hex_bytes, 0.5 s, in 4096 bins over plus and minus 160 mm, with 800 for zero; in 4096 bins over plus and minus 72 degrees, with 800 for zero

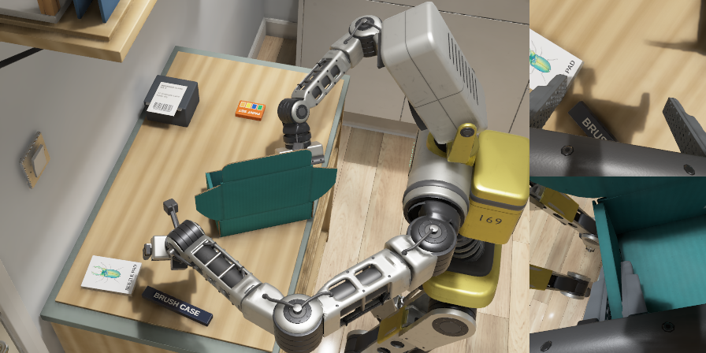R 100 1408 1093, 15 80 -58, -97 0 -25, 9. L -205 1345 874, -25 88 41, 97 20 16, 105. Base. Camera 1452, 0 78 63, 100 0 0

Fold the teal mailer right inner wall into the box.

A649F09DE5A27FCB20F168084399EAA118854030C5800800800
